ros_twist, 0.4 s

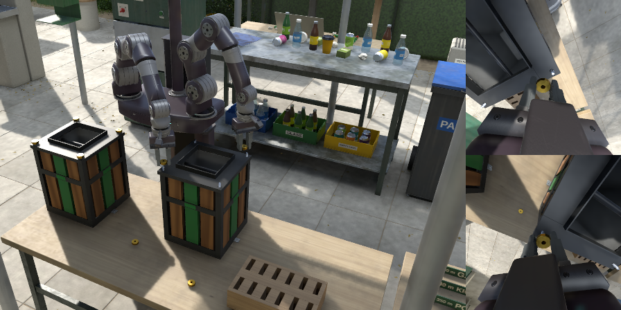R 331 172 393, 0 1 -100, -62 79 0, 29. L 108 411 414, 1 0 -100, -77 64 -1, 29. Base. Camera 1566 1044 1323, -78 -36 -51, -44 90 2

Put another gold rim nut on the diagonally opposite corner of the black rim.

right_twist: {linear: {x: 0.000, y: 0.000, z: 0.000}, angular: {x: 0.00, y: 0.00, z: 0.00}}
right_gripper: {position: 0.000}
left_twist: {linear: {x: -0.046, y: 0.011, z: -0.042}, angular: {x: 0.00, y: 0.00, z: 0.35}}
left_gripper: {position: 0.019}
cmd_vel: {linear: {x: 0.000, y: 0.000}, angular: {z: 0.000}}
